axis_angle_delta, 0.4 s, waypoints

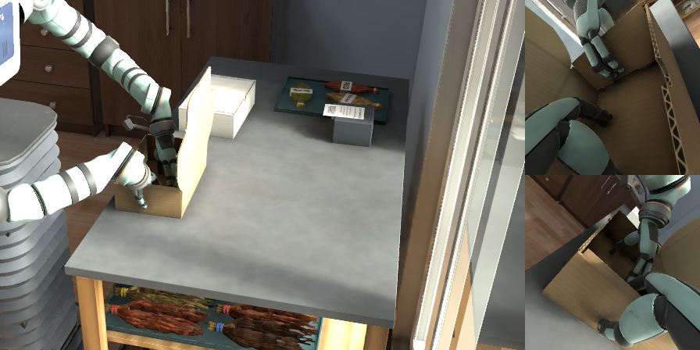R 429 4 30, 1 6 -100, 15 99 6, 20, tips 13 34 103, 18 65 106, 3 68 105. L 433 145 13, 2 -2 -100, -60 80 -3, 81, tips 13 7 102, 18 -89 104, 4 -90 105. Base. Camera 942 -1353 982, -15 84 -51, 98 20 4

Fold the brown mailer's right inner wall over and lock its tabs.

right position: 0.0 0.1 -0.2; rotation: 0.99 0.02 0.15 0.4; gripper: 0.0; thumb: 0.4 2.7 -1.5; index: -0.1 -2.0 -0.5; middle: 0.0 -0.9 -0.1
left position: -0.2 0.3 -0.9; rotation: 0.67 0.74 -0.02 1.8; gripper: 6.8; thumb: 0.0 -0.1 0.0; index: 0.0 0.0 0.0; middle: 0.0 1.6 0.2
